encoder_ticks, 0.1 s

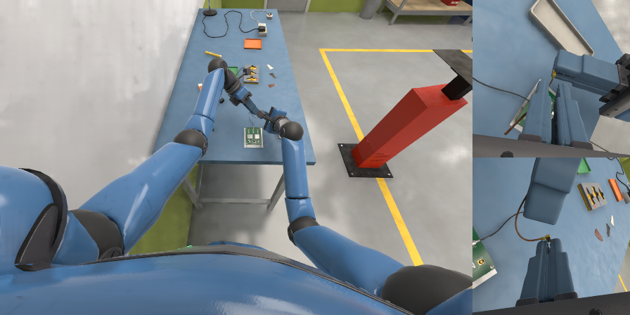R joints -13 18 100 14 -56 102, 695 -28 74, 80 39 -45, 55 -22 80, 2. L joints -4 54 52 44 -103 149, 691 20 92, -7 -67 -74, -71 -48 51, 9. Torso joints 576. Camera 99 10 638, 53 8 -85, 15 -99 0
1901,2256,3185,2209,1410,3209,2,2000,2658,2645,2549,875,3739,9,576

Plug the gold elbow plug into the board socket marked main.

1901,2256,3185,2209,1409,3210,0,1986,2628,2707,2516,886,3767,10,576
